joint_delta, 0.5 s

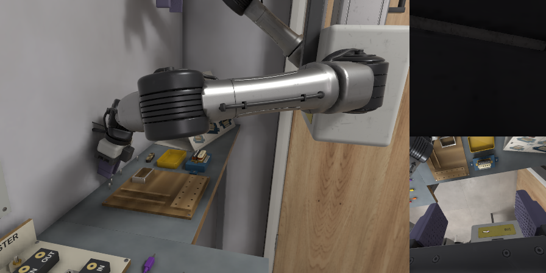R joints 129 4 -94 62 -55 106 -118, 500 30 487, 0 0 -100, 0 -100 0, 94. L joints 87 40 -103 93 67 -63 61, 622 217 46, 38 0 -93, 0 -100 0, 18. Torso joints 309. Base. Camera 211 849 381, 20 -93 -31, -97 -22 3

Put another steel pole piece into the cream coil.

L486496498493490509504482 B500500500
